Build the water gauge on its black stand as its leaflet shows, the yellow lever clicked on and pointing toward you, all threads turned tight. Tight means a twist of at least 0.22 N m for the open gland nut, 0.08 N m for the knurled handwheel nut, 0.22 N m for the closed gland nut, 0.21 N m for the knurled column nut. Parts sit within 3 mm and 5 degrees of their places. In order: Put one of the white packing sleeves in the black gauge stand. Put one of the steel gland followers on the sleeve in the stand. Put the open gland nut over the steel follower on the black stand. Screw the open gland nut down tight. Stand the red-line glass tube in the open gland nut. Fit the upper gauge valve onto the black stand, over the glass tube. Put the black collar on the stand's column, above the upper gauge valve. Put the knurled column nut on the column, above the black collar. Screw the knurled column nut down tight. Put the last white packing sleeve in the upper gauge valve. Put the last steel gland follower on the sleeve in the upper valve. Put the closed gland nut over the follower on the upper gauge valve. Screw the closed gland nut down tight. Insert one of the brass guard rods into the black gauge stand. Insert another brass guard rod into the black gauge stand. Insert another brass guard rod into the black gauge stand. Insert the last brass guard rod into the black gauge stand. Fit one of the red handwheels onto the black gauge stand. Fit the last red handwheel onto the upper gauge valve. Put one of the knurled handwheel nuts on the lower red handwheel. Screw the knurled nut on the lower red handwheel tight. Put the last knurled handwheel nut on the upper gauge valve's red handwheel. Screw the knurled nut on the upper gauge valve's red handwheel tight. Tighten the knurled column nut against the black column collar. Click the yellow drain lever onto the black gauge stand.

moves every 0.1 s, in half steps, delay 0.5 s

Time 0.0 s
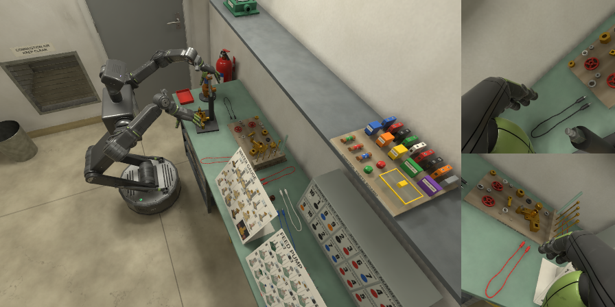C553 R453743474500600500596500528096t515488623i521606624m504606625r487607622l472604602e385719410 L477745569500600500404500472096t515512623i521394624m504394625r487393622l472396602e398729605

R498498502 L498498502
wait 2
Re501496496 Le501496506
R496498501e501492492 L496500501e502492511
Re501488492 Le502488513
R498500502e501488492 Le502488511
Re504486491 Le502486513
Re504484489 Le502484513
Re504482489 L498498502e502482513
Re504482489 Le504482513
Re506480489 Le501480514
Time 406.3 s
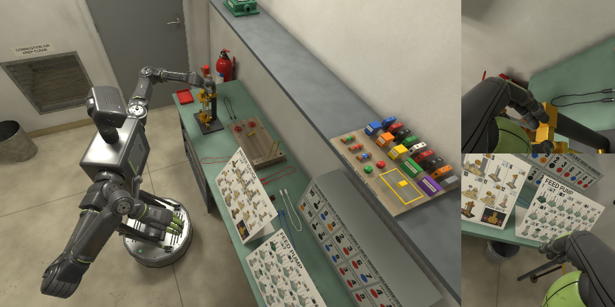C553 R449731332500600500600500495096t515488623i521606624m504606625r487607622l472604602e382717280 L483751549500598519433514427020t515471624i524436626m507435626r490460566l478460559e397724547

L557498473498510499500
L531496482499506497500
L511498492
hold
hold
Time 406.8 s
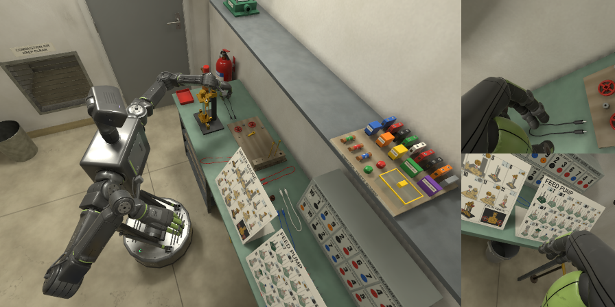C553 R450731332500600499600500495096t515488623i521606624m504606625r487607622l472604602e382717280 L508750537503599514425512435021t515471624i524436626m507435626r490460566l479461560e421728542

hold
hold
B501499500
B504493500
B510482500
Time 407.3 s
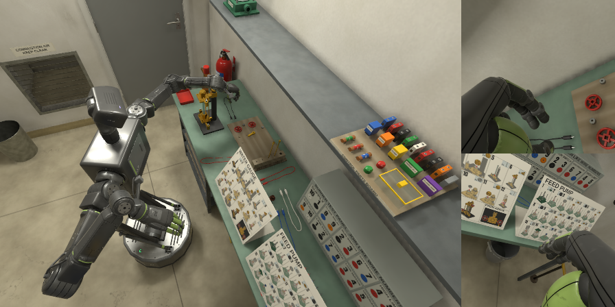C553 R450731332500600500600500495096t515488623i521606624m504606625r487607622l472604602e382717280 L515750534505599513423512438021t515471624i524436626m507435626r490460566l479461560e425728540

L501496494500500500500 B517469499
B523459499
L506494483 B527452499
B529449499
B529449499
B526454499
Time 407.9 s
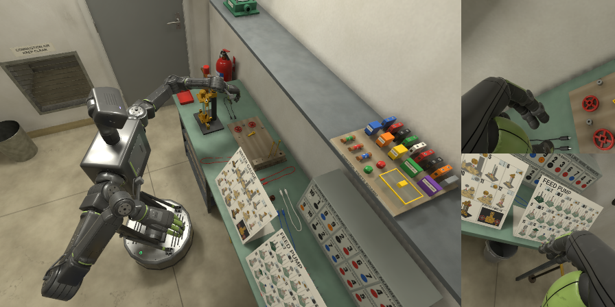C553 R452730326501600499600499495096t515488623i521606624m504606625r487607622l472604602e386718272 L517750529505599513423512438021t515471624i524436626m507435626r490460566l479461560e429728532

B521462500
B515473500
B509484500
hold
hold
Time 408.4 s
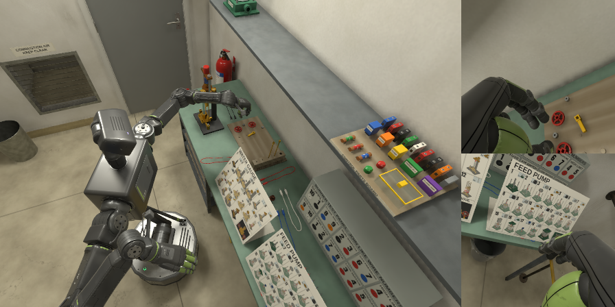C553 R467732295500600500600500495096t515488623i521606624m504606625r487607622l472604602e398717245 L533750497504599513422512438021t515471624i524436626m507435626r490460566l479461560e443728505

hold
hold
hold
hold
hold
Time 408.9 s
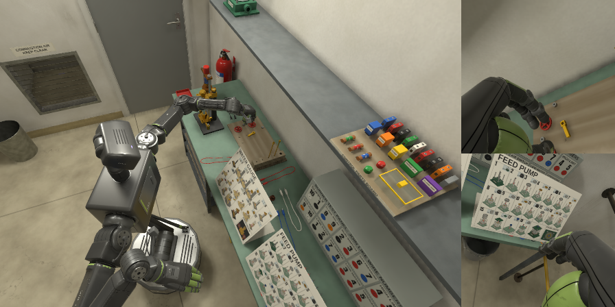C553 R470731288500600500600500495096t515488623i521606624m504606625r487607622l472604602e402717237 L536750490505599513422512438021t515471624i524436626m507435626r490460566l479461560e446728497

hold
hold
hold
L516506490498504499500
L538514479496506498500
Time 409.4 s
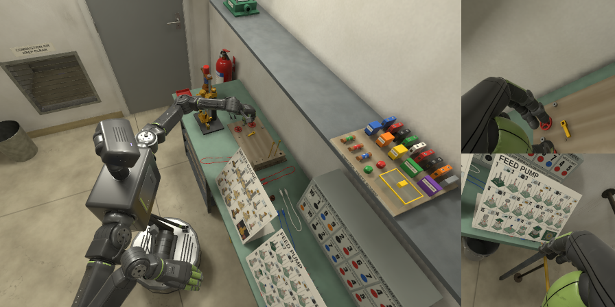C553 R471731288500600500600500495096t515488623i521606624m504606625r487607622l472604602e402717237 L537750490505599513422512438021t515471624i524436626m507435626r490460566l479461560e447728497

L563520469496510500500
L579524463496512500500
L586528458496512498500
L588528459496512498500
L587526461495514497500
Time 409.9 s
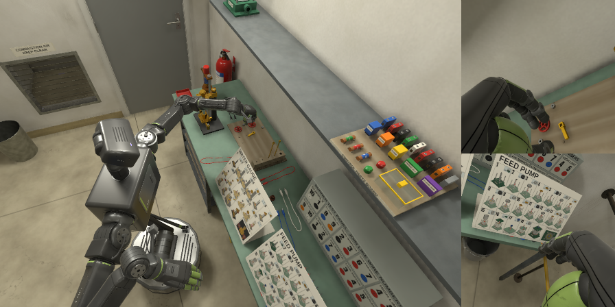C553 R471731288500600499600500495096t515488623i521606624m504606625r487607622l472604602e402717237 L541752488506599512421511440021t515471624i524436626m507435626r490460566l479461560e450729495

L582524461495514497500
L565518468497510496500e548498448
L545512478499506497500e533496461
L521504490e517496479
L504500497
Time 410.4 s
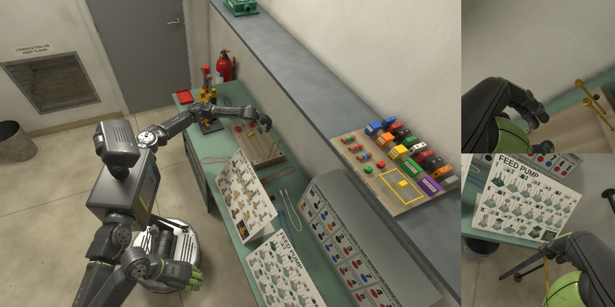C553 R471731288500600500600500495096t515488623i521606624m504606625r487607622l472604602e402717237 L564759477506600506414508449021t515471624i524436626m507435626r490460566l479461560e468732482

hold
hold
hold
hold
L497498501
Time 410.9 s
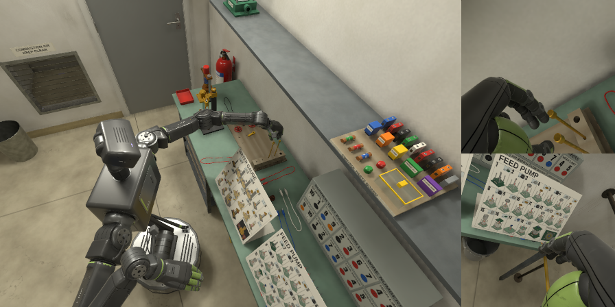C553 R471731288500600500600500495096t515488623i521606624m504606625r487607622l472604602e402718237 L575763472507600504412508454021t515471624i524436626m507435626r490460566l479461560e475732473

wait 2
L499508502
L502522501
L503536499
L501542498
L500536500
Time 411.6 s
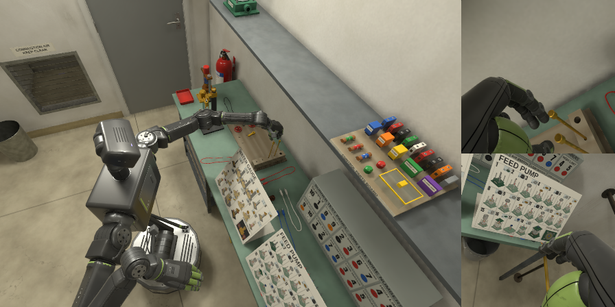C553 R471731288500600500600500495096t515488623i521606624m504606625r487607622l472604602e402717237 L575763472508600504412509454021t515471624i524436626m507435626r490460566l479461560e475732473

L497524501
L497510501
hold
hold
Lt500495500i500506500m500506500
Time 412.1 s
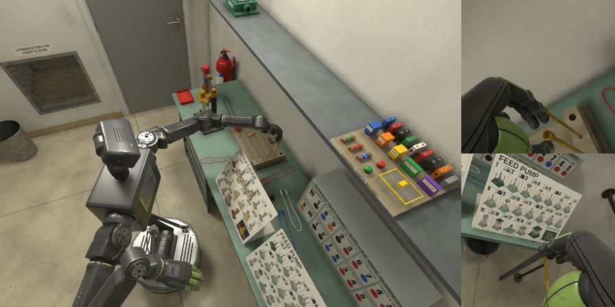C553 R471731288500600500600500495096t515488623i521606624m504606625r487607622l472604602e402717237 L576772472508600504412509454021t515471624i524436626m507435626r490460566l479461560e475736473

hold
Li500506500m500506500
Lt500496500i500507499m500506499
Lt500496500i500506500m500506500
Lt500496500i500506500m500506500
Lt500498499i499501499m500501499
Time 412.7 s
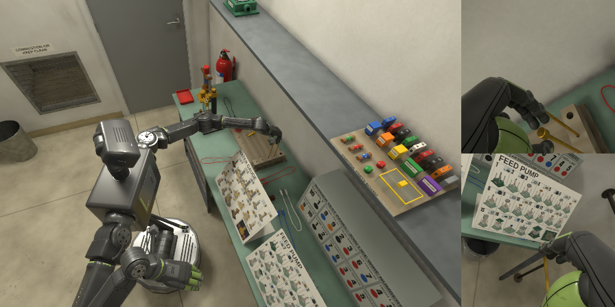C553 R471731288500600500600500495096t515488623i521606624m504606625r487607622l472604602e402717237 L576774472508600504412509454014t515468624i524440626m507439626r490460566l479461560e475737473

Lt501491497i498504498m499503498r500500499l500499499
Lt502483494i498507497m499506496r500500497l500500497
Lt503479492i498510496m499509495l501500497
Lt502481493r500500497l501500497
L496492498t502481493i497511495m499509495r500500497l501499497
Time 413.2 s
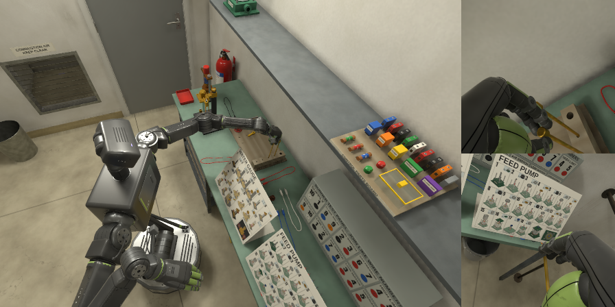C553 R471731288500600500600500495096t515488623i521606624m504606625r487607622l472604602e402717237 L576774472508600504412509454006t515466625i525445626m507445626r490460566l479461560e475737473

L498484499m499509496
L497472501i497510496r500500497l500500498
L497464501r500500497l500500498
L497452501
L498446499r500499497l500499498
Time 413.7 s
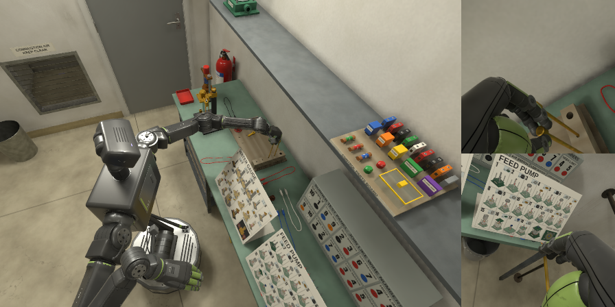C553 R471731288500600500600500495096t515488623i521606624m504606625r487607622l472604602e402717237 L576774472508600504412509454003t515463624i524446625m506445625r490460562l479461556e475737473

L498444499
L498450499
L498468499r500499499l500499499
L496488500
hold
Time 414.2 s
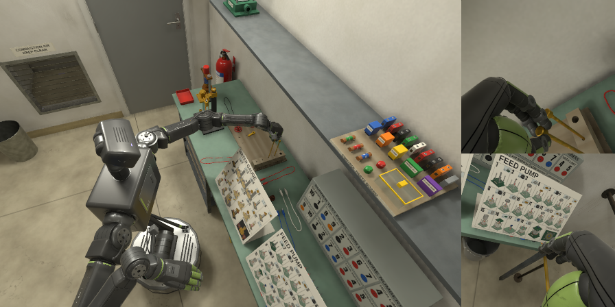C553 R471731288500600500600500495096t515488623i521606624m504606625r487607622l472604602e402717237 L576764472508600504412509454002t514463624i524446625m505445625r490460558l479460553e476732472

Lr499499499
L496496503
L482484513
L465470525500496500500
L445458538498492499500e464486545
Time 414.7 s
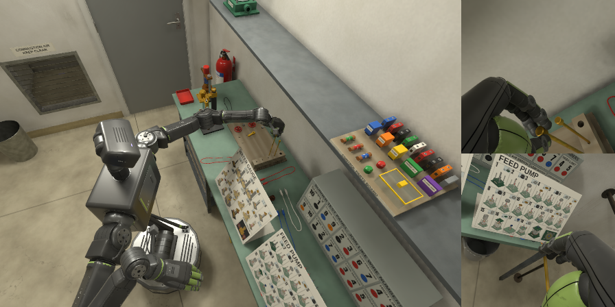C553 R471731288500600500600500495096t515488623i521606624m504606625r487607622l472604602e402717237 L576757472508600504412509454002t514463624i524446625m505445625r490458557l478459551e477730472

L434448547498492499500
L429444552500492500500
L429442552502492501500
L430444550500490500500
L431444548500490500500
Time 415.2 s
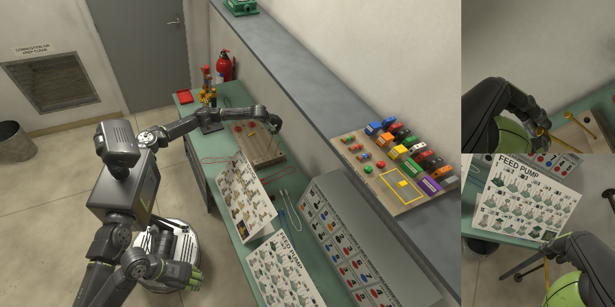C553 R471731288500600500600500495096t515488623i521606624m504606625r487607622l472604602e402718237 L570752477508600504413509451002t514463624i524446625m505445625r490458556l478458551e472728478

L430442550500492500500
L429442552500492500500
L430444550500490500500
L428444549502490501500
L430444550502492501500
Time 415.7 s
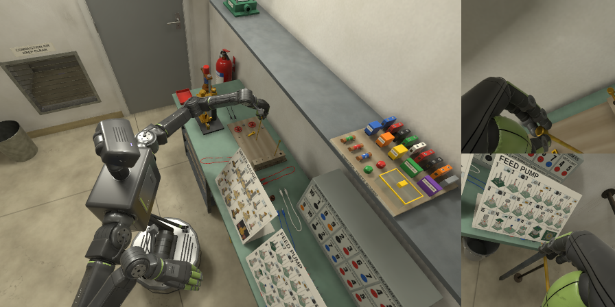C553 R471731288500600500600500495096t515488623i521606624m504606625r487607622l472604602e402717237 L551737491508599506418510444002t514463624i524446625m505445625r490458556l478458551e459724490

L430444550500492500500e465482516
L431444548500490500500e469480513
L428442549502490501500
L428444549502490501500t502482493i497511495r500499500
L427446551500490500500
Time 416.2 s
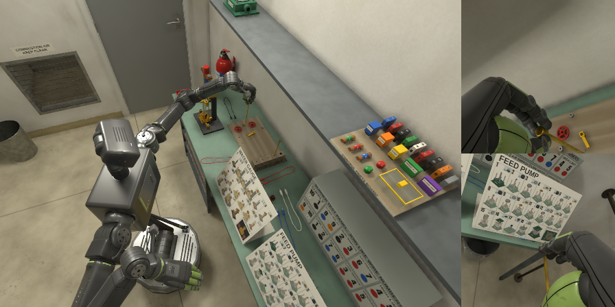C553 R471731288500600500600500495096t515488623i521606624m504606625r487607622l472604602e402717237 L532722506508599507423511437002t514463624i524446625m505445625r489458556l478458551e447721496

L427450551500492500500
L426456554502490501500
L423466555502490501500
L420476556500490500500
L418484557500490500500
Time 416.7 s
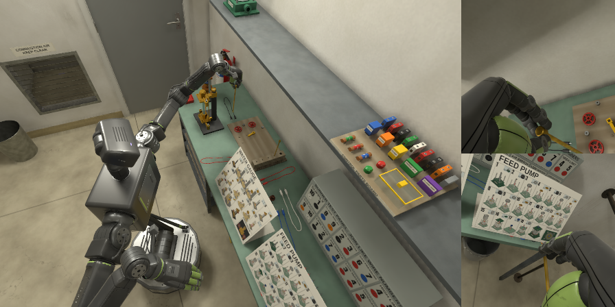C553 R471731288500600500600500495096t515488623i521606624m504606625r487607622l472604602e403718237 L513707520508599508429511430002t514463624i523446625m505445625r490457556l478458551e439717499

L418490557502488501500
L418494557503488499500
L419496558503490499500
L419498558502490501500
L420498556502490501500
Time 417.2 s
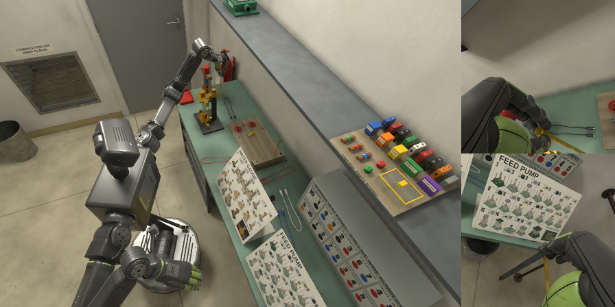C553 R471731288500600500600500495096t515488623i521606624m504606625r487607622l472604602e403718237 L492699536507599509436511424002t514463624i523446625m505445625r490457556l478458551e432716501

L420500556502490501500
L423506555502490501500t501482494i498511496
L435532546502490501500
L450556533503492499500e434542507
Re496494500 L470558519e438542503
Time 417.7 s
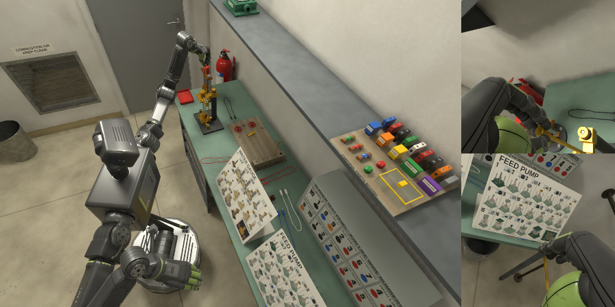C553 R471731288500600499600500495096t515488623i521606624m504606625r487607622l472604602e403718237 L469699553506599511444513418002t514463624i523446625m505445625r490457556l478458551e424718503

L489544504
L502522496500500500500
hold
hold
hold
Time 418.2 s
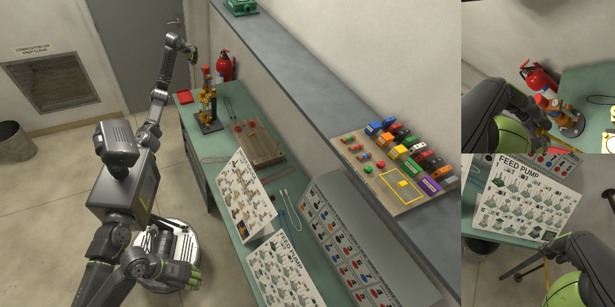C553 R470731288500600500600500495096t515488623i521606624m504606625r487607622l472604602e402717237 L453709565505599513450514414002t513463624i524447625m505445625r490457556l478458551e411726504

L501498498t503482493m500510495
hold
hold
L502498496
L504498493
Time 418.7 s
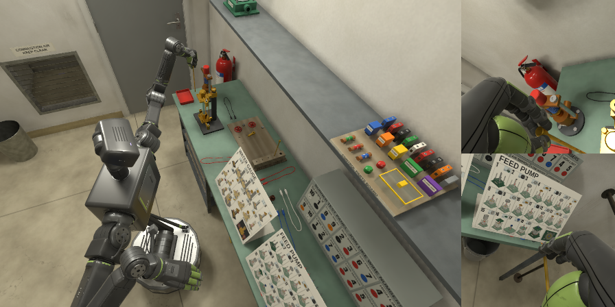C553 R471731288500600500600500495096t515488623i521606624m504606625r487607622l472604602e402717237 L454712565505599513450514414002t513463624i524447625m505445625r490457556l478458551e408728504

L506498492
L506500492
L508502493
L509502491
L509502491
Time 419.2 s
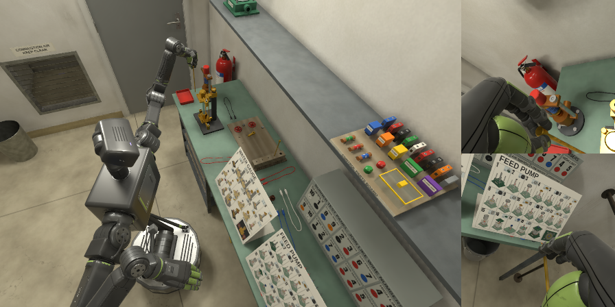C553 R470731288500600499600500495096t515488623i521606624m504606625r487607622l472604602e402717237 L454713564505599513450514414002t514463624i524447625m505445625r490457556l478458551e408728504

L509500491
L508500493
L506500492
L505500494
hold
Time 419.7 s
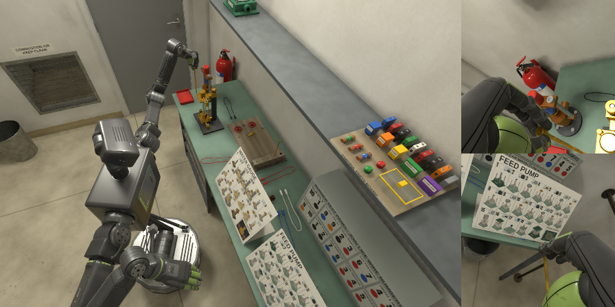C553 R470731288500600499600500495096t515488623i521606624m504606625r487607622l472604602e402717237 L456714563505599513450514414002t514463624i524447625m505445625r490457556l478458551e407728504

hold
hold
hold
hold
L500496496
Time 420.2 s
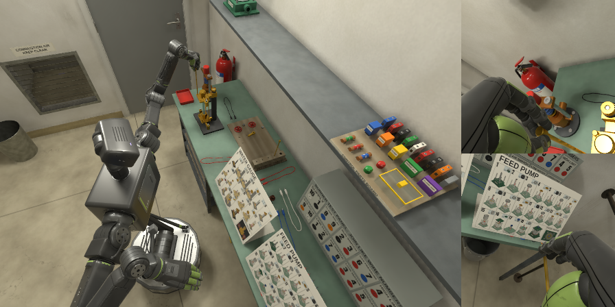C553 R470731288500600499600500495096t515488623i521606624m504606625r487607622l472604602e402717237 L458715562505599513450514414002t514463624i524447625m505445625r490457556l478458551e407728504

L501496494
L503496495
hold
hold
hold
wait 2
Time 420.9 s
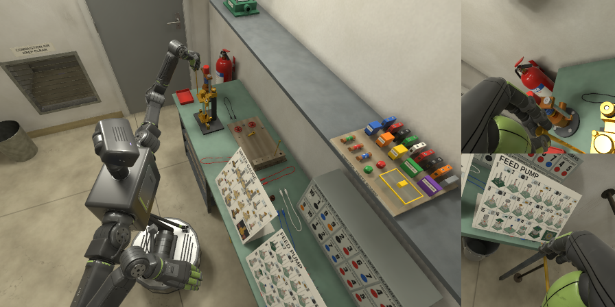C553 R470731288500600499600500495096t515488623i521606624m504606625r487607622l472604602e402717237 L458715561505599513450514414002t514463624i524447625m505445625r490457556l478458551e407728504

hold
L499498497
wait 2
L499500497
L499502497
L501504498
L501502498
hold
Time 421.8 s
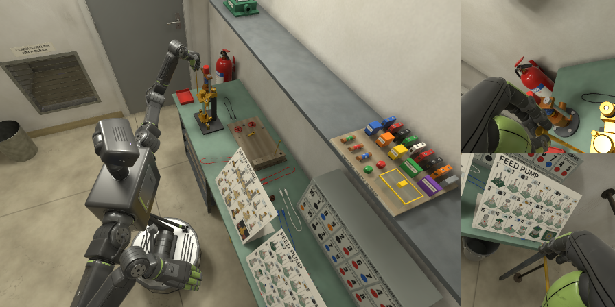C553 R470731288500600499600500495096t515488623i521606624m504606625r487607622l472604602e402717237 L458715561505599513450514414002t514463624i524447625m505445625r490457556l478458551e407728504

L500498496
hold
hold
L501502498
L501506498t504482493i497511495m500510494
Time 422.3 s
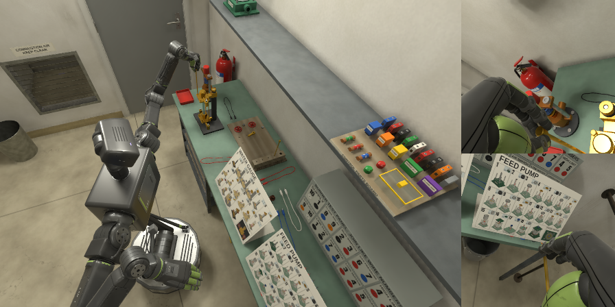C553 R470731288500600499600500495096t515488623i521606624m504606625r487607622l472604602e402717237 L458716562505599513450514414002t514463624i524447625m505445625r490457556l478458551e406729504

hold
L499500497
hold
hold
hold
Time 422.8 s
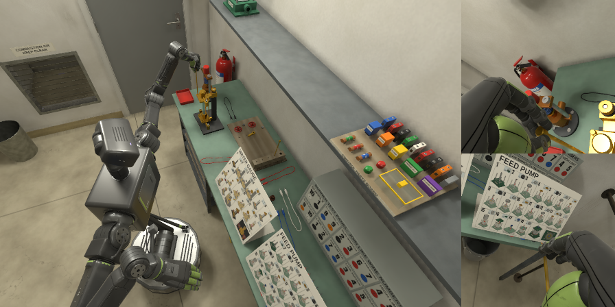C553 R470731288500600499600500495096t515488623i521606624m504606625r487607622l472604602e402717237 L458717561505599513450514414002t514463624i524447625m505445625r490457556l478458551e405730504

L503504508493500501500
L504514518488500501500
L502524514
L500530504497500501500
L498538499
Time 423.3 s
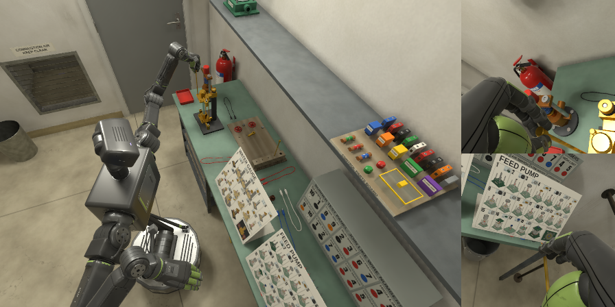C553 R470731288500600499600500495096t515488623i521606624m504606625r487607622l472604602e402717237 L458717561505599513450514414002t514464624i524447625m506446624r490457556l478458551e405730504

L499544497t502482493m500509496
L500548496
L500550496
L499550497
L499548497
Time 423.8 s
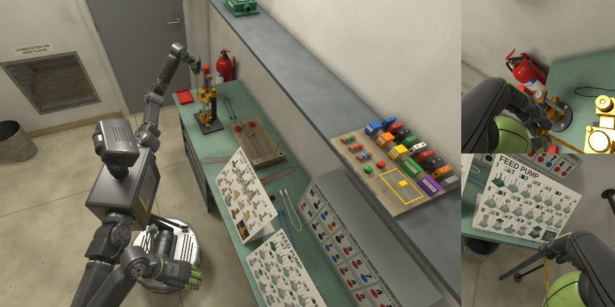C553 R471731288500600499600500495096t515488623i521606624m504606625r487607622l472604602e402717237 L459725564504600507450508414002t514464624i524447625m506446624r490457556l478458551e403731504

L499542497
L502534496
L502524496
L501516498
hold
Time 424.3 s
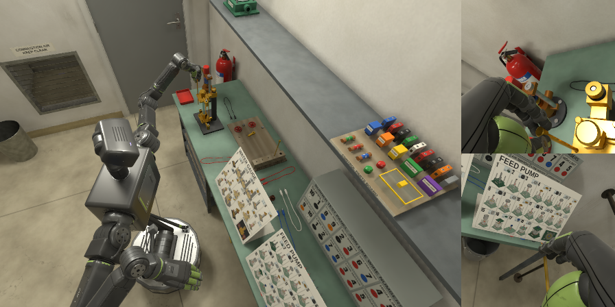C553 R470731288500600499600500495096t515488623i521606624m504606625r487607622l472604602e402717237 L458740564504600507450508414002t514464624i524447625m506445625r490457556l478458551e394736502

L499500497
hold
hold
hold
L501500498e503508499
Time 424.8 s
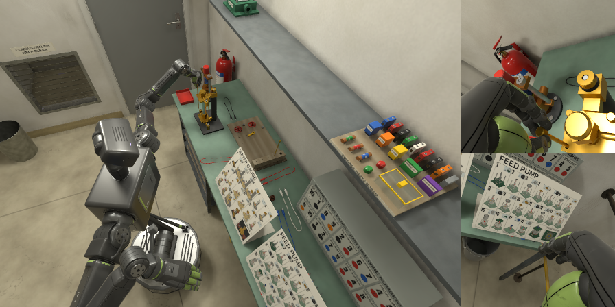C553 R470731288500600499600500495096t515488623i521606624m504606625r487607622l472604602e402717237 L458746564504600507450508414002t514464624i524447625m506445625r490457556l478458551e391738501

L501506498
L501514498
L501520498
L499526497498500499500
L499530497
